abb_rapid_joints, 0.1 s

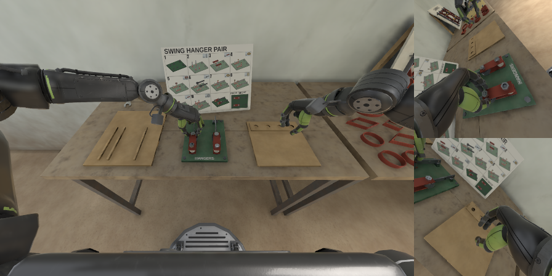R joints 122 77 -113 124 79 -62 36, 435 -287 120, 0 -1 -100, 97 25 -1, 24, tips 15 27 124, 24 66 125, 6 66 125, -10 40 66, -21 39 59. L joints 111 36 -122 100 128 -34 -36, 472 59 52, 1 -3 -100, -22 98 -3, 23, tips 15 -28 125, 24 -65 126, 7 -66 125, -10 -40 66, -21 -39 60. Torso joints 329. Base. Head 0 50. Camera 99 0 463, 64 0 -77, 0 -100 0
T_ROB_R: MoveAbsJ [121.6,76.9,-112.5,124.3,79.3,-62.4,36.3], vmax, fine, tool0;
T_ROB_R: g_MoveTo 24.3;
T_ROB_R: Set_thumb [15.4,27.0,124.0];
T_ROB_R: Set_index [24.0,66.5,124.9];
T_ROB_R: Set_middle [6.1,66.3,125.0];
T_ROB_R: Set_ring [-9.8,40.4,66.0];
T_ROB_R: Set_little [-21.0,39.2,59.2];
T_ROB_L: MoveAbsJ [111.4,35.7,-121.8,100.0,127.6,-34.2,-35.9], vmax, fine, tool0;
T_ROB_L: g_MoveTo 22.5;
T_ROB_L: Set_thumb [15.0,-28.2,124.8];
T_ROB_L: Set_index [23.6,-65.4,125.7];
T_ROB_L: Set_middle [6.8,-66.1,125.5];
T_ROB_L: Set_ring [-9.5,-40.2,65.9];
T_ROB_L: Set_little [-21.0,-38.7,59.7];
Set_torso [329.2];
Set_base [0.0,0.0,0.0];
Set_head [0.0,49.9];

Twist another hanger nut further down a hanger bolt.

T_ROB_R: MoveAbsJ [121.6,76.8,-112.6,124.3,79.3,-62.4,36.4], vmax, fine, tool0;
T_ROB_R: g_MoveTo 24.2;
T_ROB_R: Set_thumb [15.4,26.6,124.0];
T_ROB_R: Set_index [24.0,66.4,124.9];
T_ROB_R: Set_middle [6.9,66.8,125.2];
T_ROB_R: Set_ring [-9.8,40.6,66.0];
T_ROB_R: Set_little [-21.5,39.3,58.6];
T_ROB_L: MoveAbsJ [117.0,34.3,-128.8,104.4,122.4,-25.7,-21.3], vmax, fine, tool0;
T_ROB_L: g_MoveTo 21.9;
T_ROB_L: Set_thumb [15.1,-28.2,124.8];
T_ROB_L: Set_middle [6.8,-65.6,125.4];
T_ROB_L: Set_ring [-9.6,-40.3,65.9];
T_ROB_L: Set_little [-20.7,-38.7,59.8];
Set_base [-0.1,0.1,0.0];
